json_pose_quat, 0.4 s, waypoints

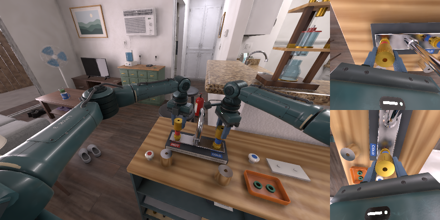R 580 -89 132, 0 1 -100, 93 36 0, 44. L 579 111 132, 0 -1 -100, -23 -97 1, 43. Base. Camera 115 28 493, 81 27 -51, 32 -95 0
{"right": {"position": [0.580, -0.089, 0.132], "rotation": [0.002, -0.565, -0.825, -0.002], "gripper": 0.044}, "left": {"position": [0.579, 0.111, 0.132], "rotation": [0.003, 0.993, -0.116, -0.001], "gripper": 0.043}, "base": [0.000, 0.000, 0.000]}

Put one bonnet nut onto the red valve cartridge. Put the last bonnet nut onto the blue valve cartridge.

{"right": {"position": [0.580, -0.089, 0.107], "rotation": [0.001, -0.173, -0.985, -0.005], "gripper": 0.034}, "left": {"position": [0.579, 0.111, 0.107], "rotation": [0.003, 0.997, 0.079, -0.001], "gripper": 0.033}}
